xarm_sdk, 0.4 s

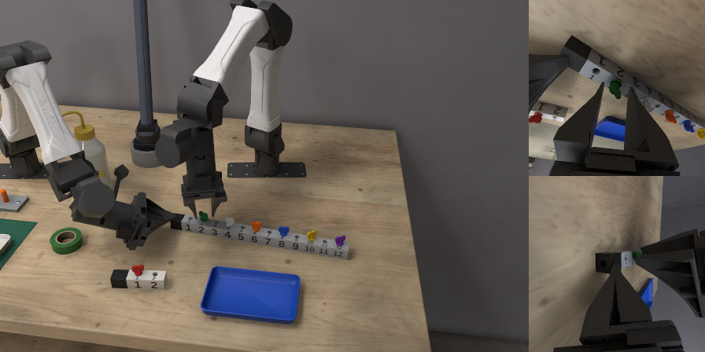R 279 88 32, -18 88 -45, -7 44 89, 0. L 286 160 45, 26 5 -96, -18 98 0, 32. Camera 1117 256 710, -82 3 -57, 3 100 1
right.set_servo_cartesian([279.5, 88.2, 31.9, 116.6, -0.8, -169.1])
right.set_gripper_position(0)
left.set_servo_cartesian([286.3, 159.9, 45.1, 179.9, 15.3, -169.7])
left.set_gripper_position(368)

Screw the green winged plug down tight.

right.set_servo_cartesian([279.7, 88.2, 31.9, 116.6, -0.6, -169.1])
left.set_servo_cartesian([286.7, 155.8, 44.2, 180.4, 15.3, -129.4])
